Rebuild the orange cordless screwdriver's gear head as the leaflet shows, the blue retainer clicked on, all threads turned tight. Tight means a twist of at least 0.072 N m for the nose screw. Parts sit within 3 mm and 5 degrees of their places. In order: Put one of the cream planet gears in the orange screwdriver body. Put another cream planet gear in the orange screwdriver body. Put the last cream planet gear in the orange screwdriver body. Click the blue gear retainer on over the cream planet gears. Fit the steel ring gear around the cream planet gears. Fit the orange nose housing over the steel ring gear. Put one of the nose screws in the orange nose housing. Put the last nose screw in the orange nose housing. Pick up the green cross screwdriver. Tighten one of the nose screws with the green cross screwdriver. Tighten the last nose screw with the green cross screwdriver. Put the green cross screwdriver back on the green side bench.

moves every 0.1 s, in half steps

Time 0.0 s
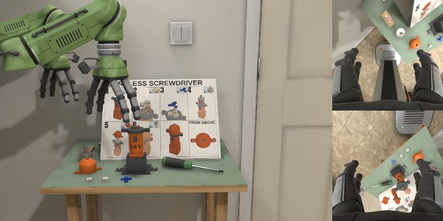C512 R463545464500600500424500565126t518426647i518574647m482574647r482426647e396507435 L406545531500600500576500435126t518574647i518426647m482426647r482574647e336497505

R498498500 L498498500
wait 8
R500498500500498500500 L498498500500498500500t500499500i500501500m500501500r500499500
R509496508500490500500t500506500i500494500m500494500r500506500 L502492511500484500500t500494500i500506500m500506500r500494500
R523490518500478500500t500512500i500489500m500489500r500511500 L508484524500466500500t500488500i500512500m500512500r500488500
R543484534500462498500t500511500i500489500m500489500r500511500 L513478535500440500500t500489500i500511500m500511500r500489500
R557478546500450498500t500509499i500490499m500490499r500510499 L514476537500420500500t500491500i500511500m500511500r500489500
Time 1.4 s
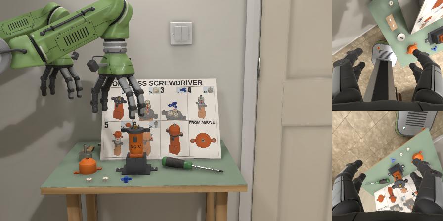C512 R467544468500600500415500552111t518437647i518563647m482563647r482437647e402505437 L408542535500600500589500455110t518563647i518437647m482437647r482563647e339497506

R566474554500444500500t500506500i500489500m500489500r500511500 L513474541500408500500t500494500i500511500m500511500r500489500
R570472556500442500500t500505500i500489500m500489500r500511500 L514474539500406500500t500495500i500511500m500511500r500489500
R570472556502440498500t500505500i500488500m500488500r500512500 L514474539500404500500t500495500i500511500m500511500r500489500
R568472554502440498500t500507500i500489500m500489500r500511500e539488523 L514474537502406500500t500493500i500511497m500511497r500489497e527486521
R568470554502440498500t500508500i500489500m500489500r500511500e535492520 L512472538502406500500t500492499i500511492m500511492r500489492e525476520
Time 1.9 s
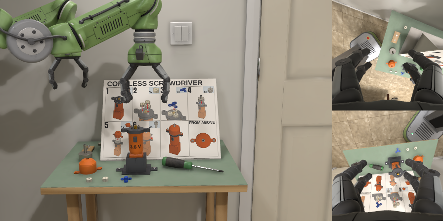C512 R484538481499600500400499508087t518446647i518548647m482548647r482452647e421498448 L412537544500600499596500529086t518554647i518452647m482452647r482548647e347496512

R568472554500442500500t500508500i500488500m500488500r500512500e539492523 L510474536500410500500t500492500i500512487m500512487r500488487e521472520
R561476549498442500500t500509500i500489500m500489500r500511500e542492525 L509480530500428498500t500491496i500512487m500512487r500488487e517482517
R550480539498442500500t500509500i500495500m500495500r500505500 L507488519500450500500t500491493i500511492m500511492r500489492
R532486526500454500500t500509500i500496500m500496500r500504500 L501492508500474500500t500491490i500510496m500510496r500490496
R518488515502470500500t500506500i500499500m500499500r500501500 Lt500489488i500506499m500506499r500494499
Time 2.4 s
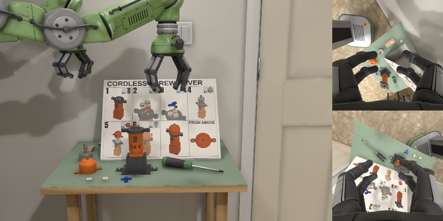C512 R500532494500600500411500454057t518461647i518534647m482534647r482466647e436491457 L415532552500600500559500581049t518538640i518473631m482473631r482527631e351491516

R503494505502486498500t500512498i500479495m500479495r500521495 Lt500489491i500506499m500506499r500494499
R498494500500494498500t500502500i500498500m500498500r500502500 Lt500492495i500505500m500505500r500495500
R496498499t500506499i500494499m500494499r500506499 Lt500494499
Rt500499501i500509502m500509502r500491502 Lt500495500
hold
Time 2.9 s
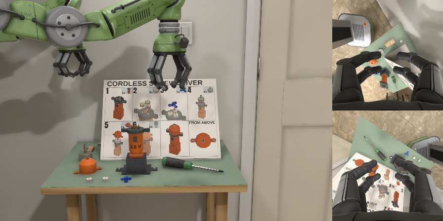C512 R501532494500600500415500448041t518470646i518526646m482526646r482474646e437491458 L415532552500600500559500581029t518524631i518480631m482480631r482520631e351491515

Lt500494498i500506497m500506497r500494497
Lt500498500i500500499m500500499r500500499
R494498497 L496498499t500497499i500505498m500505498r500495498
Lt500500501i500497502m500497502r500503502
hold
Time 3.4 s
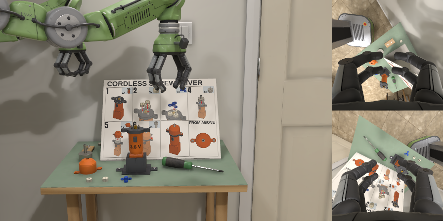C512 R501532494500600500415500448048t518468647i518532647m482532647r482468647e436491457 L415532552500600500559500581021t518520630i518483629m482483629r482517629e351491515

L496500499i500497501m500497501r500503501
hold
R498502500 L498504500
R498514500e502516502 L498514500e502516500
R496530499e502534502 L496532499e502534500
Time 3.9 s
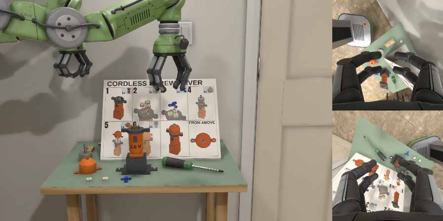C512 R501533494500600500415500448048t518468647i518532647m482532647r482468647e436492458 L415533552500600500559500581024t518520631i518480630m482480630r482520630e350493515

R496546499e500546502 L496548499e500548500
R498554500e500550500 L498554500e500552500
R498552500e502550500 L498550500e502550500
R498546500e502550502 L498548500e502548500
R498536500e502544502 L498540500e502544500
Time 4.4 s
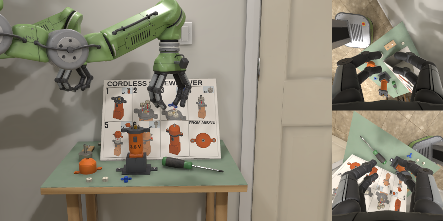C512 R501546494500600500415500448048t518468647i518532647m482532647r482468647e436505457 L415546552500600500559500581024t518520631i518480630m482480630r482520630e350505515

R496524499e502532502 L496526499e502532500
R496508499
hold
hold
hold
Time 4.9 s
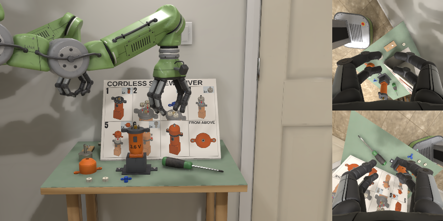C512 R501549494500600500415500448048t518468647i518532647m482532647r482468647e436509458 L415550552500600500559500581024t518520631i518480630m482480630r482520630e350509515

hold
B499498501
B496490504
B491477508
B486463513
B483453516
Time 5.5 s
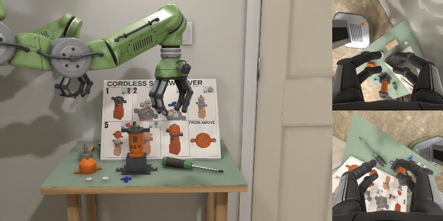C512 R503549491500600499416500446048t518468647i518532647m482532647r482468647e440509452 L416550547501600499557501582024t518520631i518480630m482480630r482520630e353509508

B481447518
B480446519
B481449518
B484458515
B488468512
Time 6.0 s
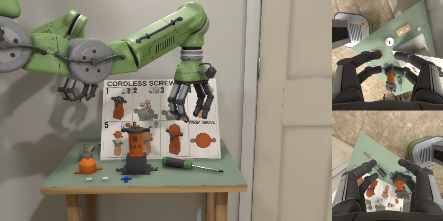C512 R516550475500600501419500441048t518468647i518532647m482532647r482468647e455509433 L426549525500600500552500586024t518520631i518480630m482480630r482520630e364509484

B493482507
hold
hold
hold
hold
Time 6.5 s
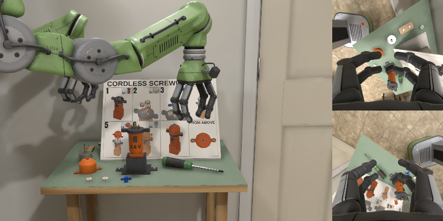C512 R517549474500600500420500440048t518468647i518532647m482532647r482468647e457509431 L426550523500600500550500586024t518520631i518480630m482480630r482520630e366509480

hold
hold
hold
hold
hold
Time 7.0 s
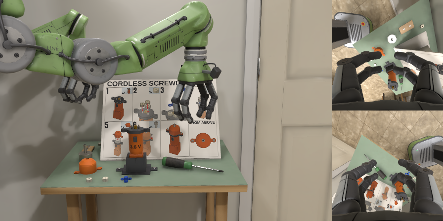C512 R518550473500600500420500440048t518468647i518532647m482532647r482468647e457509430 L427550522500600500551500586024t518520631i518480630m482480630r482520630e366509480

hold
L500510488500512500500
L504522474498526502500
L509538457496544501500
L513548443496558501500
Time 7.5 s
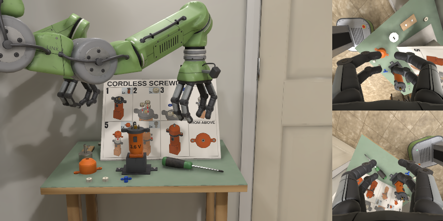C512 R518550473500600500420500440048t518468647i518532647m482532647r482468647e457509430 L428554518499600498565502576024t518520631i518480630m482480630r482520630e366511478

L513560435494566501500
L513564433494568501500
L515564432492568501500
L516564430492568499500
L516564430490568498500
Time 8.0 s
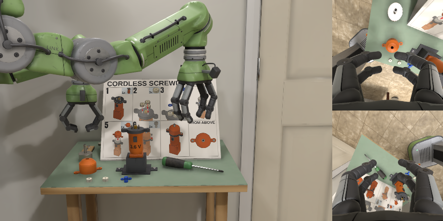C512 R518550473500600500420500440048t518468647i518532647m482532647r482468647e457509430 L432571500495600494597507525024t518520631i518480630m482480630r482520630e365516473

L516564430490568498500
L515562432490568496500
L515562434488566496500
L513552445488566496500
L509540457489564494500
